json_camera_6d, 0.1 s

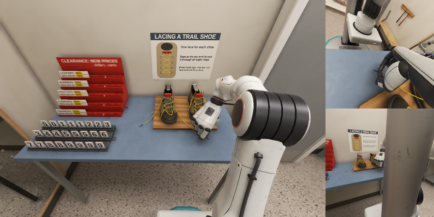R 227 157 711, -1 78 63, -69 45 -57, 0, tips 24 57 155, 27 74 157, 10 62 90, -14 59 81, -31 59 73. Base. Camera 587, 0 -78 -63
{"arm": {"position": [0.227, 0.157, 0.711], "rotation": [0.722, 0.441, -0.533, -0.692, 0.446, -0.568], "gripper": 0.000, "thumb": [0.024, 0.057, 0.155], "index": [0.027, 0.074, 0.157], "middle": [0.010, 0.062, 0.090], "ring": [-0.014, 0.059, 0.081], "little": [-0.031, 0.059, 0.073]}, "base": [0.000, 0.000, 0.000]}

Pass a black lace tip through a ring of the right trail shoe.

{"arm": {"position": [0.234, 0.158, 0.702], "rotation": [0.722, 0.459, -0.518, -0.692, 0.464, -0.553], "gripper": 0.000, "thumb": [0.027, 0.078, 0.143], "index": [0.031, 0.056, 0.145], "middle": [0.010, 0.063, 0.089], "ring": [-0.015, 0.060, 0.080], "little": [-0.030, 0.059, 0.072]}, "base": [0.000, 0.000, 0.000]}
